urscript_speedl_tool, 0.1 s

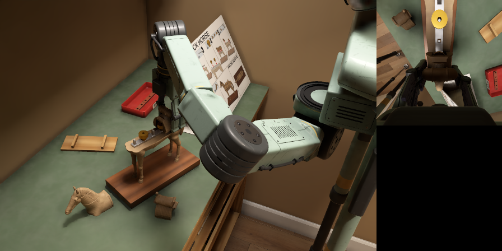R -35 612 841, 0 100 1, -69 -1 72, 55. Base. Camera 792, 1 60 80, 100 -2 0

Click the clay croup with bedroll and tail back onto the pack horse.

speedl(in_tool([0.001, -0.001, 0.037, 0.00, 0.00, 0.00]), a=5)
rq_move(156)
set_base([0.000, 0.000, 0.00])
